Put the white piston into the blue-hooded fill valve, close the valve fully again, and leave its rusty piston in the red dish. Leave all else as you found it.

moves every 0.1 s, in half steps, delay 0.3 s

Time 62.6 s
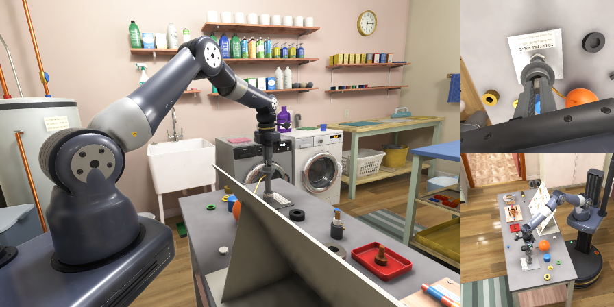C513 R532559462500600500548500412010e481469403

R498504498498500500515
R498500498
hold
R498496498
R498494498
R498476498
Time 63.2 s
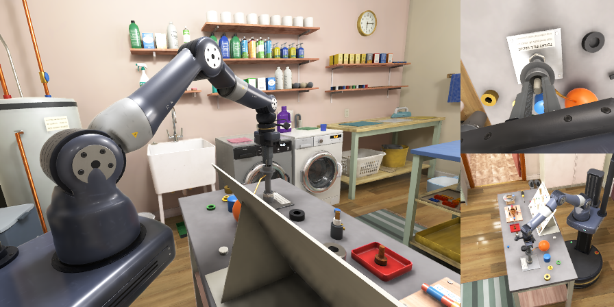C513 R532560462500600499548500412022e481469403

R496458499
R473456504502496500500
R446470511500490500520
R423494514500488500500
R411518516500488500500
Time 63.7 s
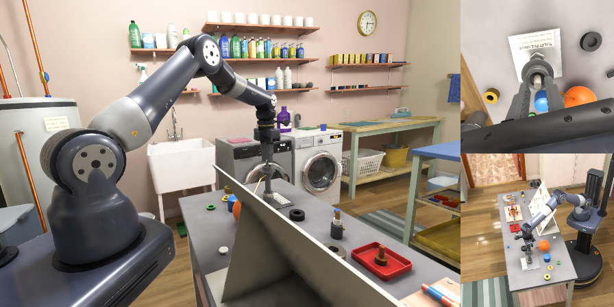C513 R532555462500600500548500412025e480467402

R409536516500490500500
R411544516500490500500
R417552515500488500500
R425558514500488500500
R434568511500490502500
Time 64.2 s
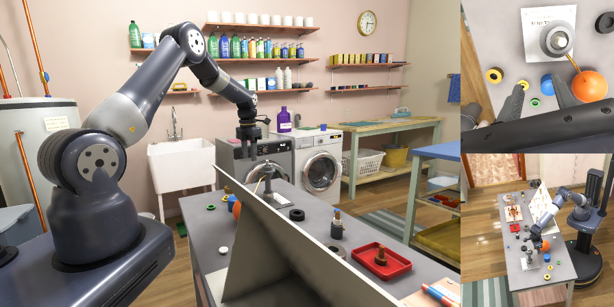C513 R512556466500600500556500417045e470460403

R440576510502490502500
R453582508502490500500
R465580503500488500500
R482566502500488500500
R492552499502490500500
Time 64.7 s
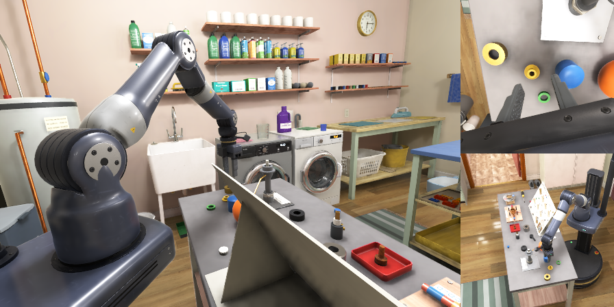C513 R493573470500600500564500424045e463463410

R498526498
R499506496500498500500
R500498498
hold
R500502498
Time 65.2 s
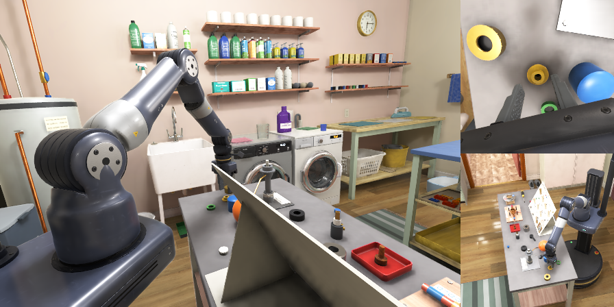C513 R488589471500600500571500430045e463471416

R500518498
R500536498
R500538498
R500528498
R500514498
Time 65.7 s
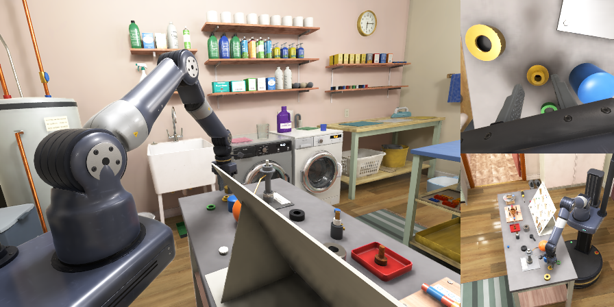C513 R488591471500600500571500430045e463473417

hold
hold
R500498498500500500460
R500498498500500500460
R500498498500500500460
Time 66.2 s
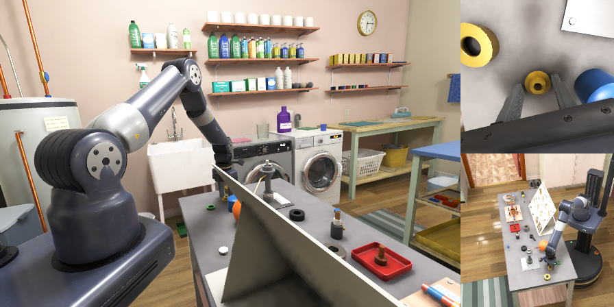C513 R488598471500600500571500430045e464477419

R500498498500500500467
hold
hold
R500496498
R500478498
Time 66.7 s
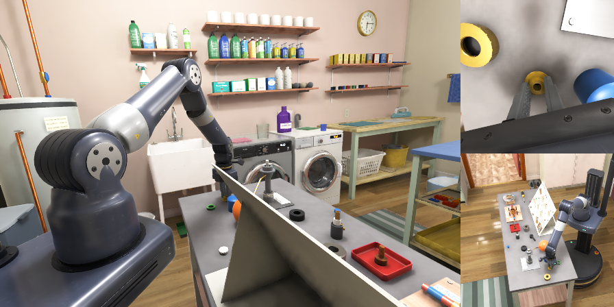C513 R488598471500600500571500430022e464477419

R500456498500502500500
R504434499502506500500
R511420495500508500500
R525410493500510500500
R538408491500512500500
R550410489500512500500
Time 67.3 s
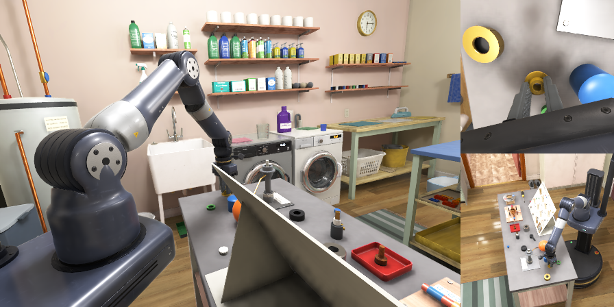C513 R488589471500600500570500429022e463471416

R560414486500510500500
R569422483500510500500
R575428482500512500500
R579436481498512500500
R583440481500510500500
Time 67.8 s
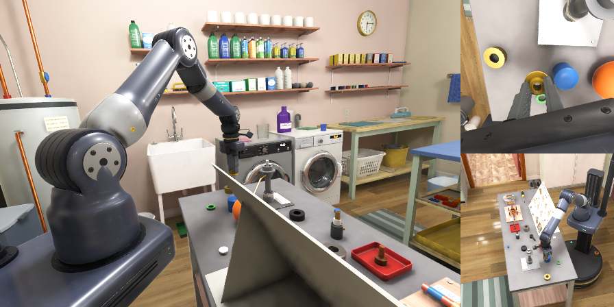C513 R499566468500600500563500422022e465461407

R586452479500510500500
R586464479500510500500
R567490483500510500500
R544510488500510500500
R521512493
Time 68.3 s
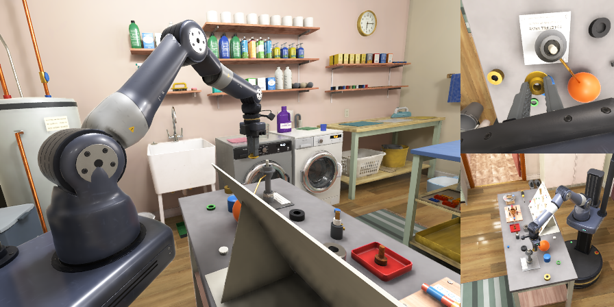C513 R521549464500600500554500416022e473460401

R506502497500502498500
hold
hold
R498508500
R498516500
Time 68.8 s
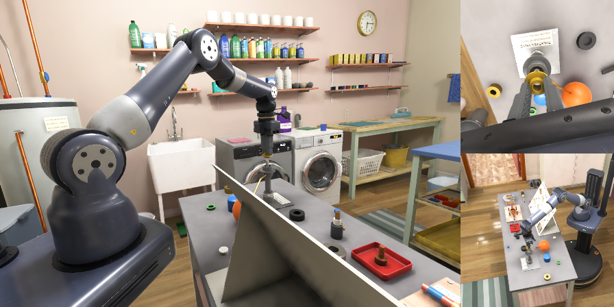C513 R532549461500600500548500413022e479465401

R498524498
R498530498
R498532498
R498532498
R498526498
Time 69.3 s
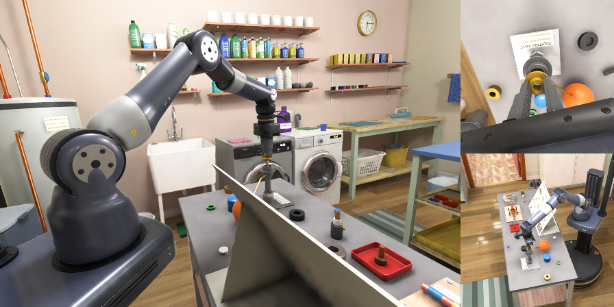C513 R532552462500600500548500413022e480466402

R500518498
hold
R498506498
hold
hold
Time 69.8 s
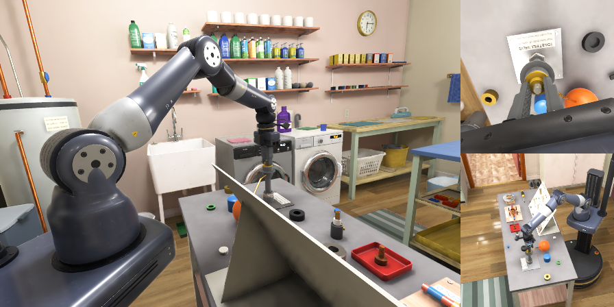C513 R532559462500600500548500413022e481468403

R498504498
R498502498500500500515
R498500498
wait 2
R500494498
R500476498
R501454494500502500500
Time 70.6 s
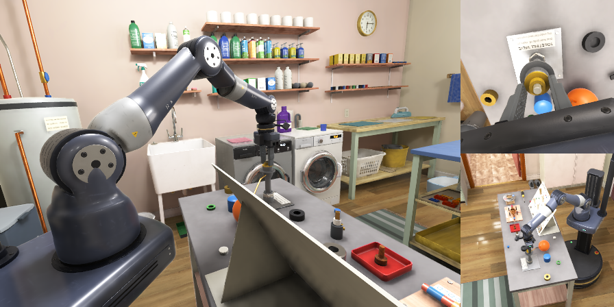C513 R532560462500600500548500413037e481469403

R511446477500506500500
R524454455500508500537
R537476432500510500500
R544500417500510500500
R546524413500510500500
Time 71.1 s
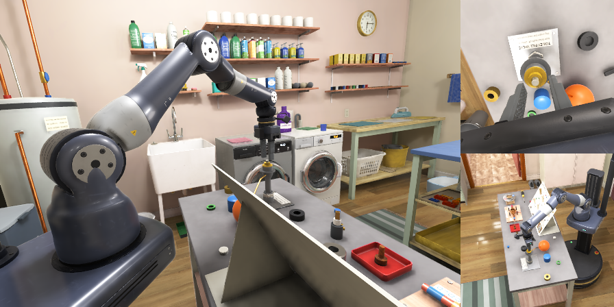C513 R533552460500600500547500412037e480465401

R541542419500510500500
R536558430500510500500
R530570440500510500500
R525582451500510500500
R517590462500510500500
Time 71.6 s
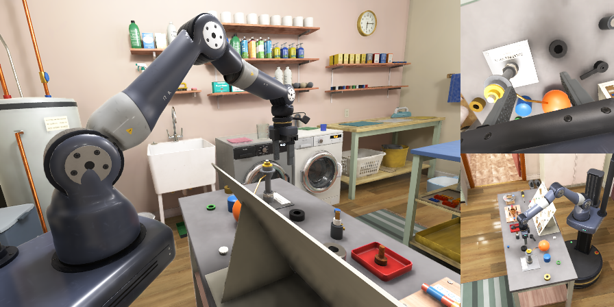C513 R544554440500600500538500408074e485461391

R512592473500510500500
R507590481500510498500
R504574488500510498500
R501552494500508500500
R500528498
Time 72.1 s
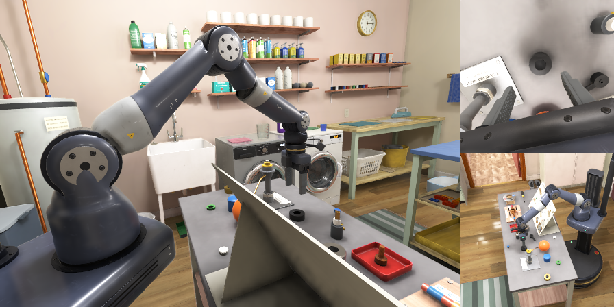C513 R551577428499600500530500404074e494470389

R498506500500502498500
R498498500
R498498500500500500500
hold
hold
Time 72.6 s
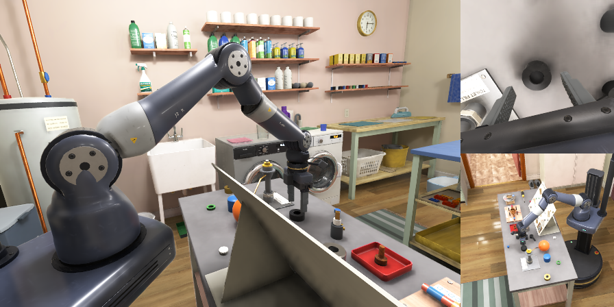C513 R551589426500600500524500403074e498477391

R498524498
R498550500
R498548500
R500528500
R500516498
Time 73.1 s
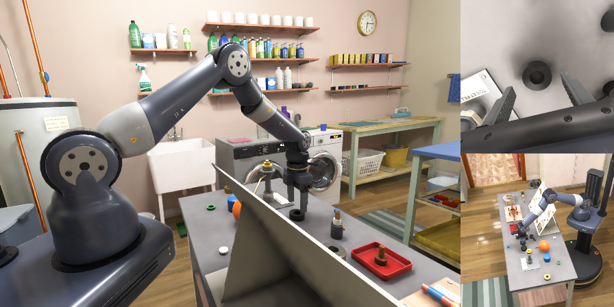C513 R551591427500600500524500403074e499478391

R498512498
hold
hold
R498498498500500500460
R498498498500500500460
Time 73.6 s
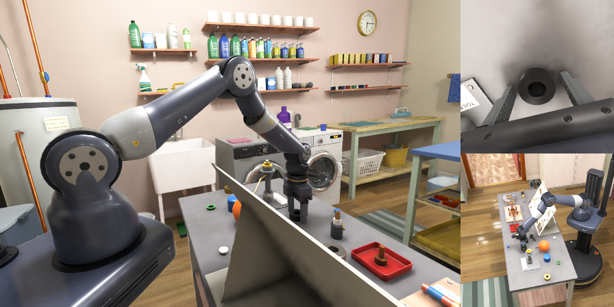C513 R552600427500600500524500403074e501484393

R500498500500500500460
R500498500500500500460
R498498498500500500460
R498498498500500500490
R498494500500500498490
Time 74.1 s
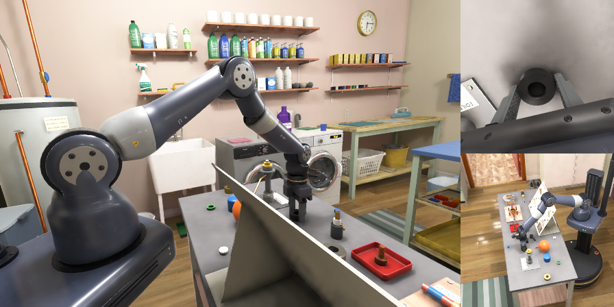C513 R552600427500600500524500403051e501484393

R498478500500500498490
R498456500
R498434500500494500500
R498418502500488502500
R495408507500484502500
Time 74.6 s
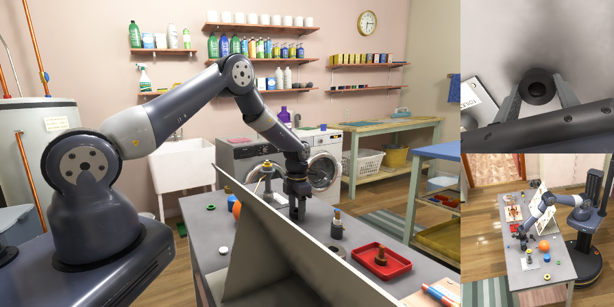C513 R552597427501600500524500403051e500482392

R492400513500484500500
R485400522500486500500
R482402532500486500500
R476412543500484500500
R468422554500484500500
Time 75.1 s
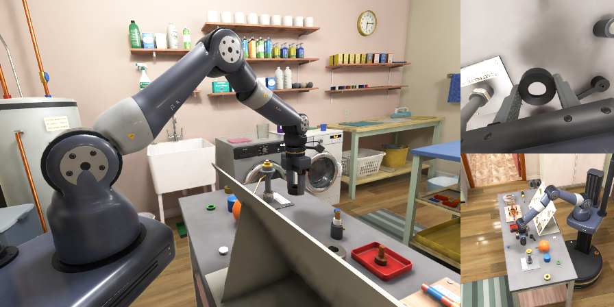C513 R550573429500600500535500406051e494470389

R461436567500486500500
R455452577500486502500
R455472581500486502500
R455488579500486500500
R461500565502484500500
